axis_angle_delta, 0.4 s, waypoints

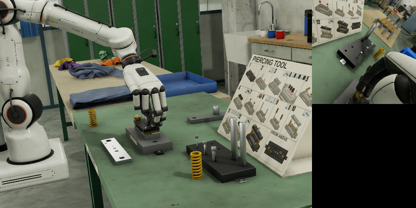R 475 -256 91, 0 0 -100, 23 -97 0, 13, tips 19 48 176, 33 84 177, 8 80 177, -15 61 79, -31 59 72. Base. Camera 129 -1501 469, 27 93 -24, 95 -30 -9

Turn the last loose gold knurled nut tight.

position: 0.0 -0.1 0.0; rotation: -0.10 0.06 -0.99 1.9; gripper: 0.0; thumb: 1.1 3.3 -1.3; index: -0.2 -1.5 -0.5; middle: -0.1 -1.3 -0.6; ring: 0.0 0.0 0.0; little: 0.1 -0.1 0.0
base: 0.0 0.0 0.0
